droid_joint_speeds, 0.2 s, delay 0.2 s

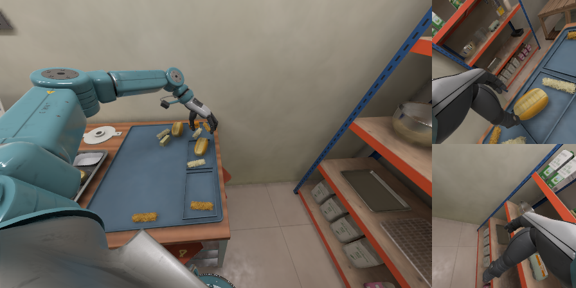R joints 76 57 -31 122 67 -106 45, 485 -300 270, 0 0 -100, 100 0 0, 96, tips 15 -12 123, 21 106 124, 4 106 125. L joints 108 60 -109 75 132 -62 -68, 551 349 105, -1 0 -100, -35 94 1, 66, tips 15 -6 125, 21 -88 126, 4 -88 126. Torso joints 256. Base. Head 32 44. Camera 162 42 494, 61 38 -70, 52 -85 0

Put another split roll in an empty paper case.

[0.02, 0.00, 0.01, 0.05, 0.02, -0.03, 0.04, 0.00, 0.000, 0.000, 0.000, 0.000, 0.000, 0.000, 0.000, 0.000, 0.000, 0.02, 0.05, 0.00, 0.06, -0.01, 0.01, 0.01, 0.31, 0.000, 0.000, 0.000, 0.000, 0.000, 0.000, 0.000, 0.000, 0.000, 0.000, 0.000, 0.000, 0.00, 0.00, 0.00]
